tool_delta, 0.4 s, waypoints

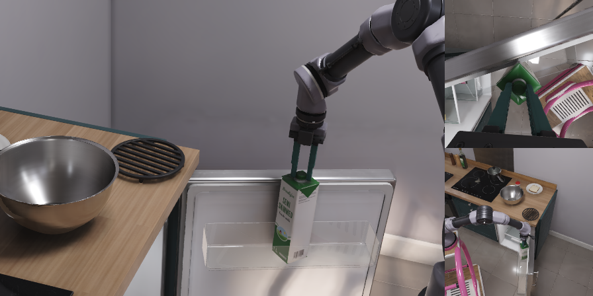R 262 934 1504, 0 100 -1, 96 0 -28, 26. Camera 1821, 4 50 86, 100 -8 0

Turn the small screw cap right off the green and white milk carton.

R502498497501500547474
